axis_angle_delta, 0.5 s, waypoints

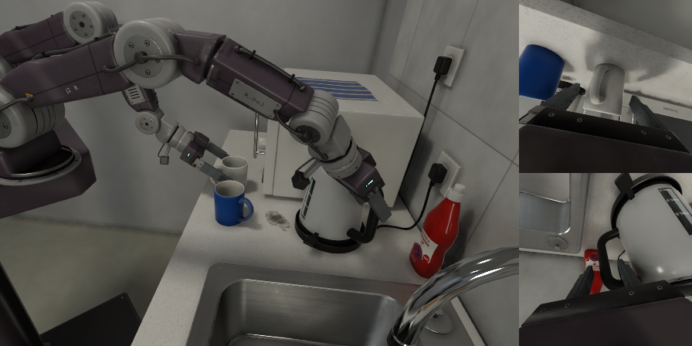R 563 -624 1072, 61 -24 -76, 29 95 -6, 53. L 502 -204 976, 64 -53 -56, 64 77 0, 110. Camera 55 -835 1421, 58 64 -50, 76 -64 6

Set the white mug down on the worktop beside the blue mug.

right position: -4.3 1.6 6.8; rotation: 0.70 0.68 0.22 0.2
left position: -4.4 3.7 5.4
